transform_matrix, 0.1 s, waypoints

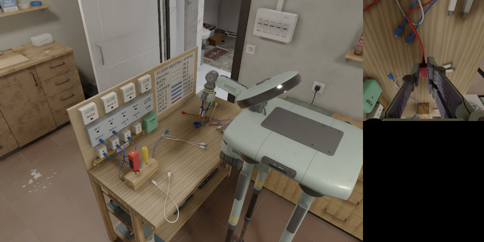R 595 -260 954, 3 25 -97, -100 7 -1, 13. Base. Camera -125 860 1919, 49 -62 -62, -78 -63 1
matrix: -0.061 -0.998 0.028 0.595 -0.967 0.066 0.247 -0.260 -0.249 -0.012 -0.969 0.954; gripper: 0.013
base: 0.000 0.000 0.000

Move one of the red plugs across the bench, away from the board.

matrix: 0.346 -0.934 -0.090 0.525 -0.903 -0.358 0.240 -0.239 -0.256 -0.001 -0.967 0.917; gripper: 0.000
